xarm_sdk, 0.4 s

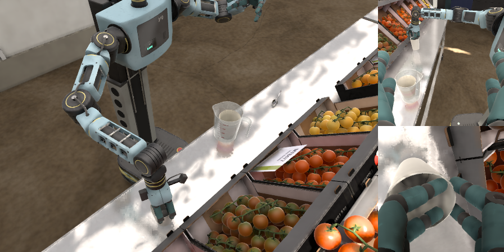R 557 -543 119, 23 -15 -96, 81 -52 27, 1, tips 19 0 127, 19 17 132, -19 16 131, -19 -5 125. L 412 212 431, -11 -98 -18, -99 10 5, 112, tips 19 66 131, 19 -66 131, -19 -66 131, -19 66 131. Camera 809 -788 907, -37 56 -75, 84 55 0
right.set_servo_cartesian([557.3, -543.1, 119.2, 164.3, 0.0, 57.3])
right.set_gripper_position(9)
right.move_thumb(18.9, -0.5, 127.3)
right.move_index(18.6, 16.9, 132.1)
right.move_middle(-18.6, 16.3, 131.2)
right.move_ring(-18.6, -4.8, 124.6)
left.set_servo_cartesian([411.9, 212.0, 430.9, 165.1, -79.3, -81.3])
left.set_gripper_position(850)
left.move_thumb(18.6, 66.1, 131.0)
left.move_index(18.6, -66.1, 131.0)
left.move_middle(-18.6, -66.1, 131.0)
left.move_ring(-18.6, 66.1, 131.0)

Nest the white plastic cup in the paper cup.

right.set_servo_cartesian([556.4, -475.0, 166.2, 164.0, 0.1, 63.2])
right.set_gripper_position(0)
right.move_thumb(19.0, 5.3, 124.1)
right.move_index(18.6, 9.5, 130.0)
right.move_middle(-18.6, 15.1, 130.9)
right.move_ring(-18.6, -1.8, 123.1)
left.set_servo_cartesian([411.7, 212.4, 430.8, 165.1, -79.4, -81.3])
